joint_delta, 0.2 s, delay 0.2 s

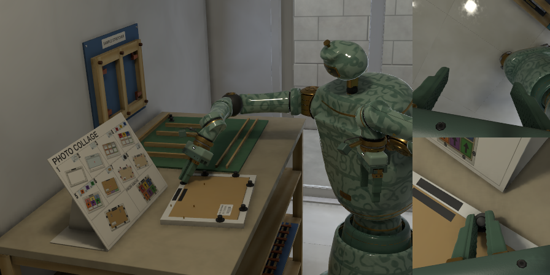R joints 106 38 -86 92 -144 83 30, 709 -187 36, 60 4 -80, 8 -100 0, 13. L joints 153 79 -108 124 -119 137 -29, 399 363 131, 1 0 -100, -42 -91 0, 86. Torso joints 161. Base. Camera 1357 1346 791, -41 -84 -35, -89 45 -6

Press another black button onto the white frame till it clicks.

R507493498487519515482487 L501500501500500502499500
